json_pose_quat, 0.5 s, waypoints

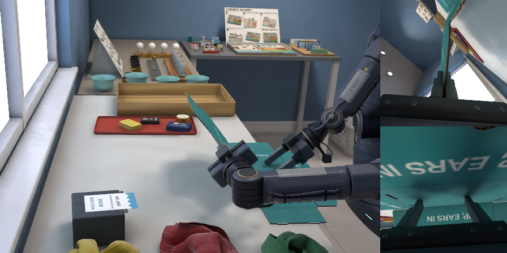R 466 -25 18, 76 -1 -65, 1 100 0, 80. L 656 124 140, 4 -100 1, 75 2 -66, 2. Base. Camera 919 1252 596, -14 -93 -33, -99 14 4
{"right": {"position": [0.466, -0.025, 0.018], "rotation": [0.417, 0.003, 0.909, -0.002], "gripper": 0.080}, "left": {"position": [0.656, 0.124, 0.140], "rotation": [0.303, 0.277, 0.646, -0.643], "gripper": 0.002}, "base": [0.000, 0.000, 0.000]}

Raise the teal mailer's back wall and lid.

{"right": {"position": [0.465, -0.026, 0.010], "rotation": [0.407, 0.002, 0.913, -0.003]}, "left": {"position": [0.665, 0.123, 0.134], "rotation": [0.305, 0.283, 0.646, -0.640], "gripper": 0.034}}
